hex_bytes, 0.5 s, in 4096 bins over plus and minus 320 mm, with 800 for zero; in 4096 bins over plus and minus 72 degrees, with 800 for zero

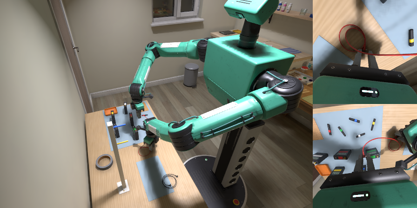R -129 790 912, 0 100 0, 43 0 -90, 12. L -40 931 760, 0 100 0, 55 0 84, 20. Camera 1734, -1 60 80, 100 1 0

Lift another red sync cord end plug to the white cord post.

800800800800800800FFF7FB806850804801802D0D
